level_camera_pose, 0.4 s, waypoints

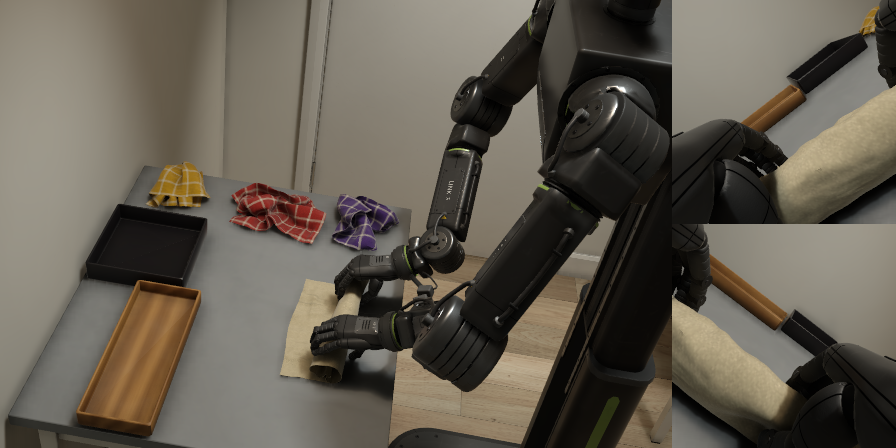R 138 1085 1114, -36 93 -7, -93 -34 13, 13, tips 13 24 104, 18 51 105, 3 50 105, -11 47 103, -23 47 92. L 115 1082 992, -33 93 17, 93 35 -13, 56, tips 12 -5 105, 17 -74 106, 4 -74 105, -11 -74 102, -23 -76 92. Base. Camera 1111, 7 63 77, 99 -11 0
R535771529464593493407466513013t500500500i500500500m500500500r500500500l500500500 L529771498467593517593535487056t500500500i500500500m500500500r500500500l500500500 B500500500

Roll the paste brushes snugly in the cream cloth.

R535771529464593493407466513000t500513497i500492498m500498499r500498499 L528771498467593517593535487028t500486500i500516500m500517500r500517500l500515500
